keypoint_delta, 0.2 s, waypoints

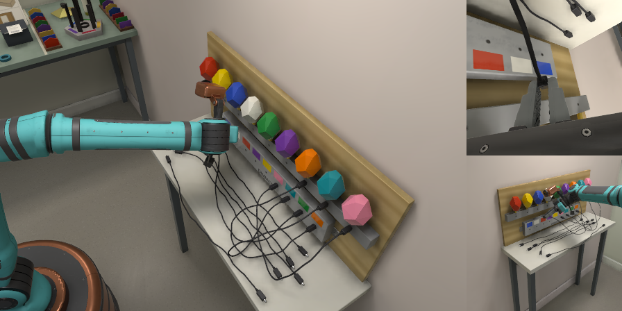R -31 772 841, 8 63 77, -99 0 11, 11. Camera 1761, 0 72 69, 100 0 0

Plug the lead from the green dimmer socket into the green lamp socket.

R497489481528499490552499496
